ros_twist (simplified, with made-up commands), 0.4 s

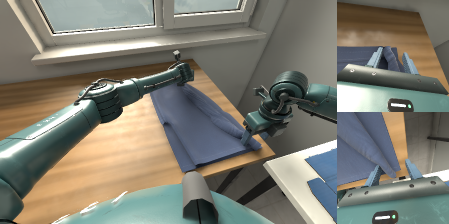R 422 -229 784, 2 -6 -100, 41 -91 6, 66. L 747 54 785, 79 11 -60, 15 -99 1, 55. Base. Head 9 46. Camera 109 12 1192, 69 11 -72, 15 -99 0

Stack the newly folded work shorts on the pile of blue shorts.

right_twist: {linear: {x: 0.029, y: -0.066, z: -0.002}, angular: {x: 0.00, y: 0.00, z: 0.00}}
right_gripper: {position: 0.066}
left_twist: {linear: {x: 0.019, y: -0.057, z: 0.000}, angular: {x: 0.02, y: -0.13, z: -0.17}}
left_gripper: {position: 0.055}
cmd_vel: {linear: {x: 0.000, y: 0.000}, angular: {z: 0.000}}
head: {pan: 0.00, tilt: 0.00}
